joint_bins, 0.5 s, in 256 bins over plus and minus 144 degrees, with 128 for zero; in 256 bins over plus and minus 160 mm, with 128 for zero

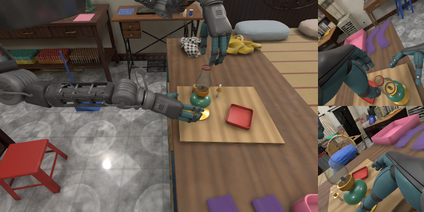R joints 33 -2 -47 68 29 -24 66, 607 195 116, 5 89 -46, 100 -5 0, 96, tips 15 -12 123, 21 106 124, 4 106 125, -13 107 122. L joints 44 43 -26 98 57 -82 1, 609 274 267, 0 1 -100, -89 45 0, 54, tips 15 -12 124, 24 -81 125, 6 -81 126, -10 -40 66. Torso joints 374. Base. Camera 870 -175 541, -53 47 -70, 68 73 -2

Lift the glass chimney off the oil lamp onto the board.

135 121 120 112 122 136 140 224 128 136 129 128 120 129 128 121 128 128 120 128 124 128 128 128 127 132 127 100 128 121 128 128 135 128 127 135 128 128 128 128 128 128 128 128
